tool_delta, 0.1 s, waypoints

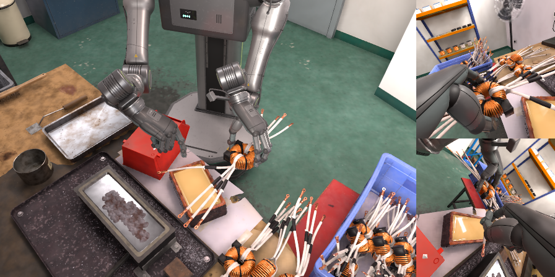R -146 775 640, -3 98 -22, 98 -2 -20, 0, tips 44 99 102, 25 118 149, 6 48 76, -11 45 70, -26 44 65. L 102 805 656, -15 94 -32, -74 11 66, 83, tips 18 -11 148, 25 -113 150, 4 -112 149, -15 -105 145, -33 -109 129. Camera 1113, -1 74 67, 100 1 0

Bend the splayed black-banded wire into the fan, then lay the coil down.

R500501502500500499500t500500501i500501500m500501500r500500500l500500500 L505500497500500500486t502466495i500518501m501513499r500501500l500499500
